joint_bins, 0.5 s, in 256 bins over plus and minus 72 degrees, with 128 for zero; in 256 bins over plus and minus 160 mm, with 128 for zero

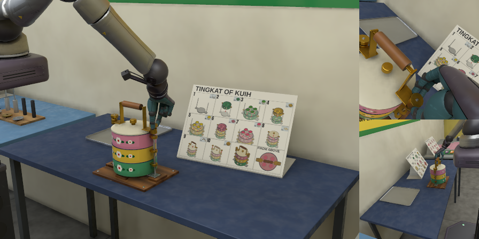R joints 92 71 40 91 -2 36 -89, 359 -334 208, -7 16 -98, 93 37 0, 21, tips 10 28 124, 24 63 125, 7 65 126, -10 42 57, -22 40 52. Torso joints 915. Base. Camera -696 -1260 659, 75 58 -30, 61 -79 -1

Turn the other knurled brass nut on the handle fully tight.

124 131 129 119 122 144 119 75 130 124 128 128 132 128 128 133 128 128 128 130 129 128 129 128 128 128 128
